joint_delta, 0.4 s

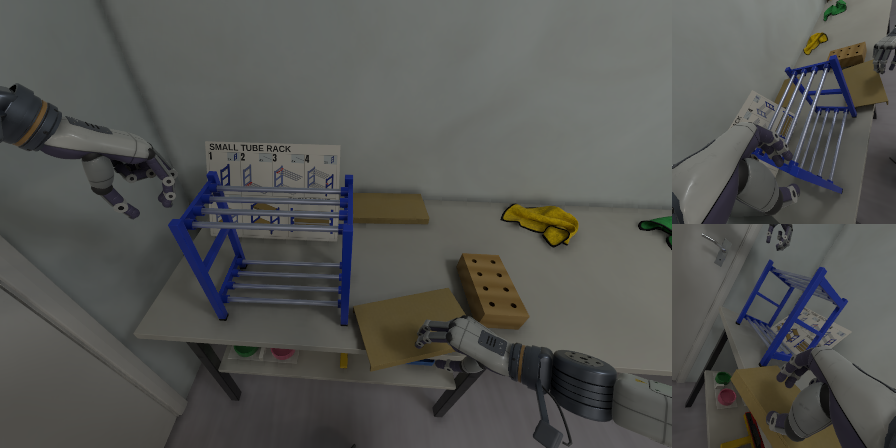R joints -5 81 -38 127 -2 8 61, 371 -191 83, 23 47 -85, 57 64 51, 39, tips 15 20 125, 23 74 126, 6 74 125, -10 40 66, -21 39 59. L joints 123 75 -98 112 111 -72 -6, 469 287 379, 0 0 -100, -71 71 0, 30, tips 15 -24 125, 24 -69 125, 6 -69 125, -10 -40 66, -21 -40 59. Torso joints 663. Base. Camera 134 0 632, 75 0 -66, 0 -100 0

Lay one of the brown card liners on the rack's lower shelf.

R285414678452530671336501t500500500i500500500m500500500r500500500l500500500 L500500500500500500501500t500501500i500500500m500500500r500500500l500500500
